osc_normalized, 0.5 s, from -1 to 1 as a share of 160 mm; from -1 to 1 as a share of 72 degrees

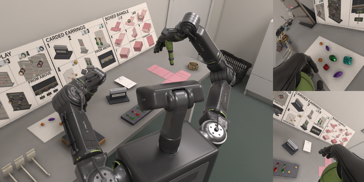R 439 -288 1173, 0 0 -100, 100 0 0, 96, tips 15 -12 123, 21 106 124, 4 106 125, -13 107 122, -28 104 102. L 552 90 887, -1 -1 -100, 2 -100 1, 11, tips 18 -29 106, 17 -65 108, 6 -43 74, -10 -41 66, -22 -39 59. Base. Camera -416 447 1790, 66 -47 -59, -53 -85 8

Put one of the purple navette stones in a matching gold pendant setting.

[-0.001, 0.001, 0.001, 0.000, 0.000, 0.000, -1.00, 0.000, 0.000, 0.000, 0.000, 0.000, 0.000, 0.000, 0.000, 0.000, 0.000, 0.000, 0.000, 0.000, 0.000, 0.000, 0.227, 0.006, -0.119, -0.001, 0.002, -0.051, 0.77, 0.000, 0.000, 0.000, 0.000, 0.000, 0.000, 0.000, 0.000, 0.000, 0.000, 0.000, 0.000, 0.000, 0.000, 0.000, 0.000, 0.000, 0.000]
